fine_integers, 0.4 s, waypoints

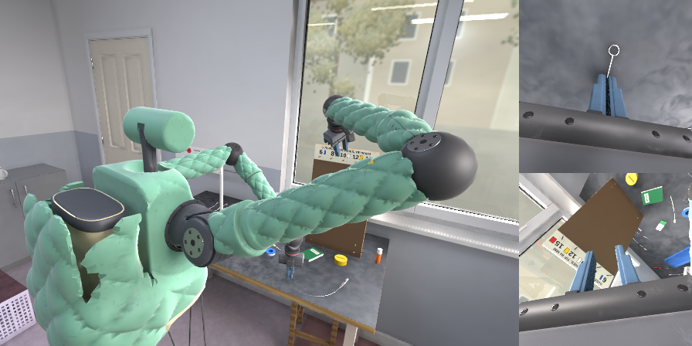R 665 -363 629, 60 3 -80, -73 43 -53, 30. L 592 -224 13, 0 0 -100, 40 -92 0, 3. Base. Camera -367 -733 856, 76 57 -30, 61 -79 4
66526,-36257,62878,-13683,21554,-4150,2970,59213,-22409,1256,-30758,-6377,-67,263,0,0,0

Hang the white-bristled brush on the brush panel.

66560,-36274,62853,-13684,21555,-4149,2969,59264,-22421,2536,-30831,-6324,-43,0,0,0,0
